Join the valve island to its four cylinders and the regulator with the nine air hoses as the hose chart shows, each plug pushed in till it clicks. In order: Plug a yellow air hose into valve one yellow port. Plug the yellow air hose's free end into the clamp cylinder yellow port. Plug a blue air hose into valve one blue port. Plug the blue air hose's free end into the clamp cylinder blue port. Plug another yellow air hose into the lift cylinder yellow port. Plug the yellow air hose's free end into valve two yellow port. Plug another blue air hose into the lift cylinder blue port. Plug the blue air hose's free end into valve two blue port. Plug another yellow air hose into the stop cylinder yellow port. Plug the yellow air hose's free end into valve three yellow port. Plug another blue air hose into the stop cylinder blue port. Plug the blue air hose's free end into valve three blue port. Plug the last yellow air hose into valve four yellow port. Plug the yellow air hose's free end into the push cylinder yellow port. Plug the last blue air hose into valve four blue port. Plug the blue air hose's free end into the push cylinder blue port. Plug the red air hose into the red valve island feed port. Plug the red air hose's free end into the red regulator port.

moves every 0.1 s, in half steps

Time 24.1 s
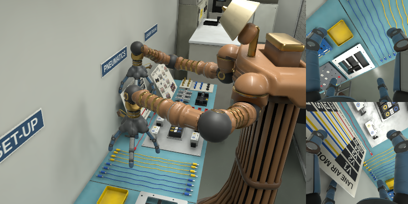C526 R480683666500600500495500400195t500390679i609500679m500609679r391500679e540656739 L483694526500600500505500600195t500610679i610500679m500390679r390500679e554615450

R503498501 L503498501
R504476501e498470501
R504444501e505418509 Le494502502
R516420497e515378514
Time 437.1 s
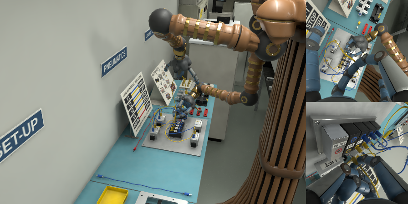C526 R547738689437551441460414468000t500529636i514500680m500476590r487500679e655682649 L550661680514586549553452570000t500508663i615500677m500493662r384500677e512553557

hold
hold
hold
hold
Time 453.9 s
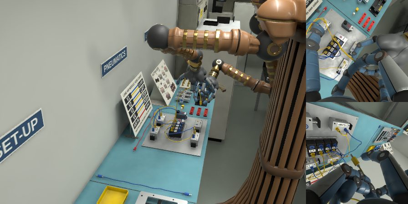C526 R582695662456567440451426454000t500531636i530500679m500478589r470500679e698672648 L572672664514587548536451579000t500508663i615500677m500493662r384500677e510569551

hold
hold
hold
hold
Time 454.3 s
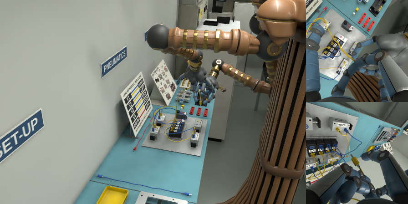C526 R582695662456567440451426454000t500531636i530500679m500478589r470500679e698672648 L572672664514587548536451579000t500508663i615500677m500493662r384500677e510569551

hold
hold
Ri492500500r508500500
hold
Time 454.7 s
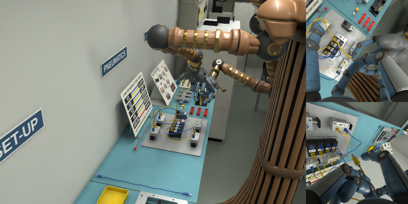C526 R582695662456567440451426454000t500530636i528500679m500478589r472500679e698672648 L572672664514587548536451579000t500508663i615500677m500493662r384500677e510569551

Ri492500500r508500500
Ri492500500r508500500
Ri492500499r509500499
Ri490500498r510500498
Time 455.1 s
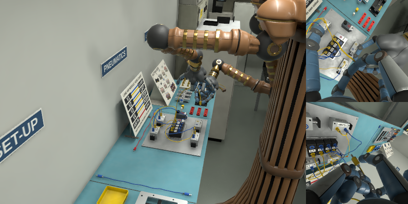C526 R582695662456567440451426454000t500531636i518500679m500478588r482500679e698672648 L572672664514587548536451579000t500508663i615500677m500493662r384500677e510569551

Ri488500496r512500496
Ri488500496r513500495
Ri486500493r514499493
hold
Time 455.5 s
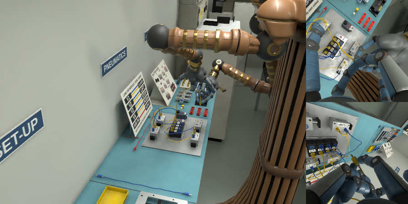C526 R582695662456567440451426454000t500530636i514500680m500478589r487500680e698672648 L572672664514587548536451579000t500508663i615500677m500493662r384500677e510569551

Ri486499492
Rr513500493
hold
hold
hold
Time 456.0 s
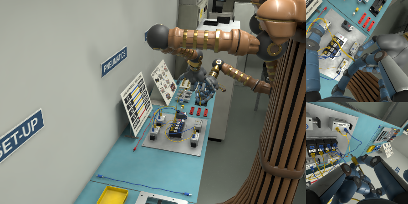C526 R582695662456567440451426454000t500531636i514500680m500478588r487500680e698672648 L572672664514587548536451579000t500508663i615500677m500493662r384500677e510569551

R502500496
hold
R502498496
hold
hold
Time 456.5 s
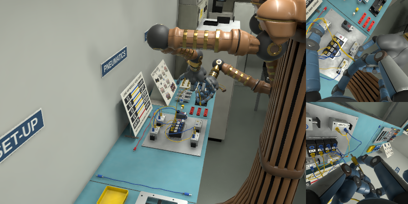C526 R582695662456567440451426454000t500531636i514500680m500478589r487500680e699672648 L572672664514587548536451579000t500508663i615500677m500493662r384500677e510569551

hold
Ri483500490r517500490
hold
Ri482500490
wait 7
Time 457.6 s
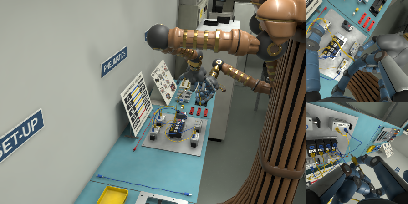C526 R582695662456567440451426454000t500531636i514500680m500478589r487500680e699672648 L572672664514587548536451579000t500508663i615500677m500493662r384500677e510569551

R504522500502504503500 L502524499501500502500
R509546504503508508500 L503552501501502502500
R514564508500510512500 L507570503501502502500e505554516
R514572515500512512500 L506578510501504502500
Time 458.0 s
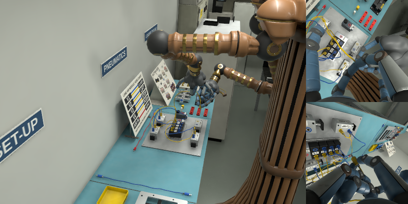C526 R584704663450565442452424456000t500530636i514500680m500478589r487499680e704669645 L572682665514587548537451579000t500508663i615500677m500493662r384500677e510576553

R514574538502512511500 L509580534501504502500
R517568562503510508500 L510576557
R515556585501506506500 L512560580501500502500e530548578
R513546593 L512546591e535534587
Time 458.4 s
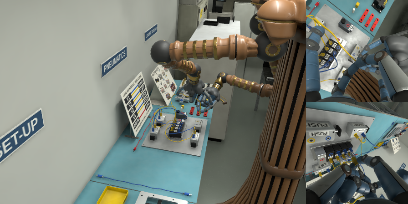C526 R586719676442561446455421459000t500531636i514500680m500478589r487499680e704669644 L574698677514587548539451578000t500508663i615500677m500493662r384500677e515589566

R512542587 L513542589e537530583
R510546574 L510544574
R504550545 L504548545
R500552519 L500552519
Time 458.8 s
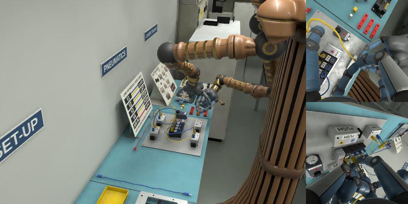C526 R588729692442561446455420459000t500531636i514500680m500478588r487499680e694674649 L576709694514587547539451578000t500508663i615500677m500493662r384500677e523596580

R498546501 L498548501
R497536495 L499536494
R498520497 L501518494
hold
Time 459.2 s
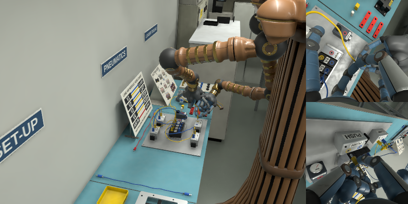C526 R587738692442561446455421459000t500531636i514500680m500478589r487499680e692675650 L575717694514587548539451578000t500508663i615500677m500493662r384500677e525602581

L502500499
hold
R502498496
R502502496 L501502497
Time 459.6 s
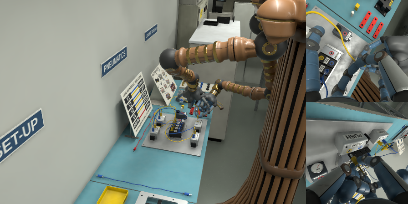C526 R587738693442562446455421458000t500531636i514500680m500478588r487499680e692674650 L575717694513587548539451578000t500508663i615500677m500493662r384500677e525602581

R502506496501500502500 L501506497
R502508496 L502508496
R502508496 L502508496
R501506497 L502506496e504498510
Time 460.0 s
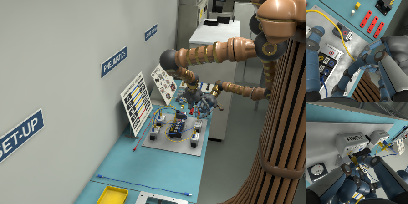C526 R588740692442561447455421458000t500531636i514500680m500478589r487499680e692674650 L575719694514587548539451578000t500508663i615500677m500493662r384500677e525604581

R501504497 L501504497e504496510
R502506499 L501504497
R501508497 L502508496
R501508497 L501510497
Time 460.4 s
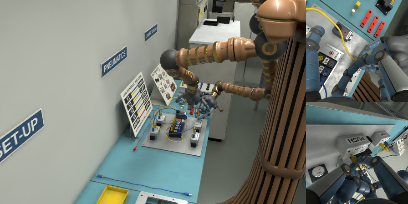C526 R587741693442561447455421458000t500531636i514500680m500478588r487499679e691674650 L575721694514587548539451578000t500508663i615500677m500493662r384500677e526604581

R503510498 L501510497
R503512498500500500500 L503510498
R502514499 L503508498
R502514499
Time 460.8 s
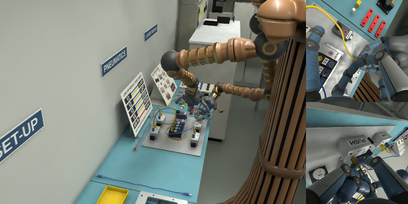C526 R588743693442561446456421458000t500531636i514503680m500478589r487502679e690675650 L575723694514587548539451578000t500508663i615500677m500493662r384500677e527605582

R503516498 L501500497
R503516498
R502514496
hold
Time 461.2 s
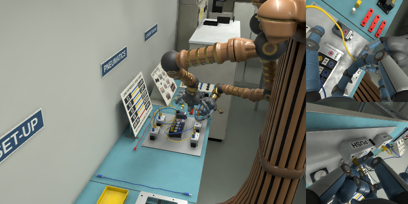C526 R588745693441561446456421459000t500531636i514505680m500478589r487505679e690675650 L575723694513587548539451578000t500508663i615500677m500493662r384500677e527606582

hold
hold
Ri505499500r494500500
Ri508500501r492500501
R501506497i508500501r492500501
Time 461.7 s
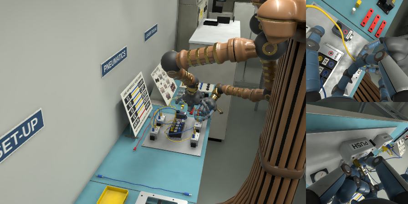C526 R588746693442561446455421458000t500531636i517505679m500478589r483505679e690675650 L575723694513587548539451578000t500508663i615500677m500493662r384500677e527606582

Ri508500500r492499500
Ri508497500r492497500
Ri508496500r492497500
Ri506496500r494497500
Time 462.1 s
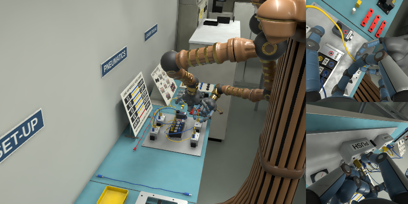C526 R588747693442561446455421458000t500531636i527503680m500478589r474502679e690675650 L575723694513587548539451578000t500508663i615500677m500493662r384500677e527606581

Ri503498499
hold
hold
R510488505 L509506480499494498500
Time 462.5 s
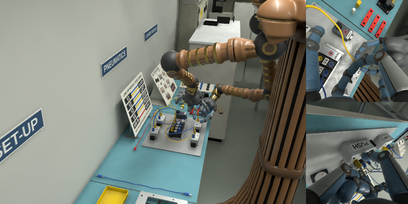C526 R588747693442561446455421458000t500531636i529501679m500478589r470501679e690675650 L575723694513587548539451578000t500508663i615500677m500493662r384500677e527606581

R521478515 L516512462499488494500
R530470522 L522514451497486492500
R531466523 L522514451497486492500
R530468526i500499500r500499500 L520514457497486492500
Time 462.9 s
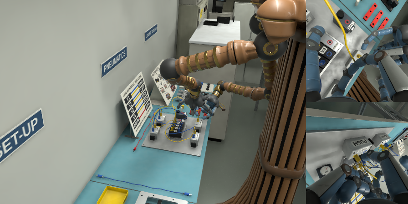C526 R593741698442561447455421458000t500531636i530501679m500478589r470501679e691674650 L579726685513587548529451582000t500508663i615500677m500493662r384500677e525613572

R527470525 L517512466499488494500
R524474520 L509506480
R518480514
R511488507
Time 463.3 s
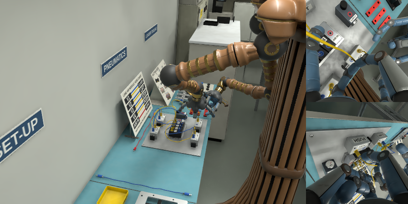C526 R598735703442561447455421458000t500531636i530500679m500478588r470500679e692674651 L581728681513587548523450584000t500508663i615500677m500493662r384500677e526618567

hold
hold
hold
L502498496
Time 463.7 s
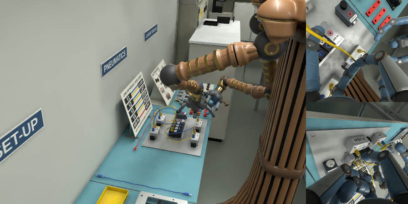C526 R599735703442561446455421458000t500531636i530500679m500478589r470500679e692674651 L581728680513587548523450584000t500508663i615500677m500493662r384500677e526618567

hold
L502500496
Rm500501513
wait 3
Lt500511502m500490508
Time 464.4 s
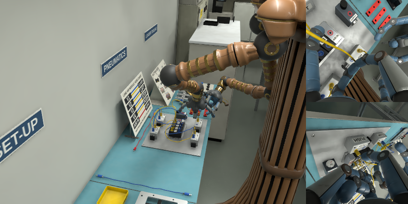C526 R599735703442561446455421458000t500531636i530500679m500478589r470500679e692674651 L581728680513587548523450584000t500508663i615500677m500493662r384500677e526618567

Lt500519509m500485510
Lt500534519m500484510
Lt500535516m500484508
Lt500538511m500485506
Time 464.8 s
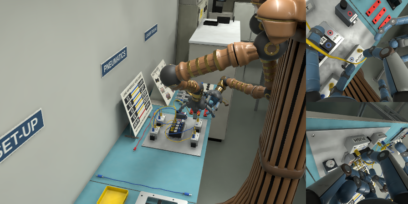C526 R599735703442561446455421458000t500531636i530500679m500478588r470500679e692674651 L581728680513587548523450584044t500541681i615500677m500478672r384500677e526618567

Lt500540505m500485505
Lt500540500m500486503
Lt500536495m500487502
Lt500530492m500487502
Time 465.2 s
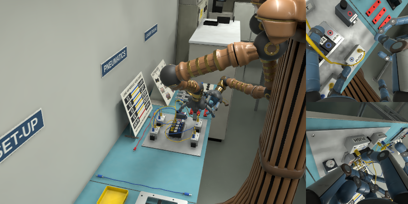C526 R599735703442561446455421458000t500531636i530500679m500478588r470500679e692674651 L581728680513587548523450584113t500593683i615500677m500460677r384500677e526618567

Lt500521494m500486502
Lt500514496m500489501
Lt500509497
Lt500506498
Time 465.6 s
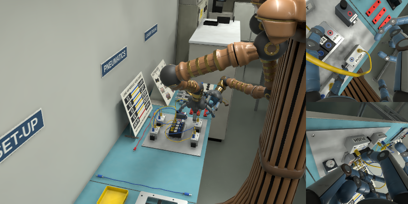C526 R599735703442561446455421458000t500531636i530500679m500478588r470500679e692674651 L581728680513587548523450584150t500616677i615500677m500446679r384500677e526618567

Lt500502499
Lt500499500
Lt500497500
Lt500498500
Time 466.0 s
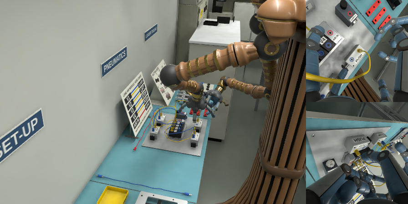C526 R599735703442561446455421458000t500531636i530500679m500478588r470500679e692674651 L581728680513587548523450584152t500617676i615500677m500445679r384500677e526618567

hold
Ri504500500r496500500
Ri508500499r492500499
Ri519500505r481500505
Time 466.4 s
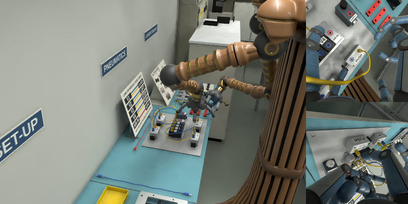C526 R599735703442561446455421458000t500531636i535500678m500478588r465500679e692674651 L581728680513587548523450584151t500616676i615500677m500445679r384500677e526618567

Ri519500505r481500505
Ri519500504r481500504
Ri520500502r480500502
Ri520500502r480500502
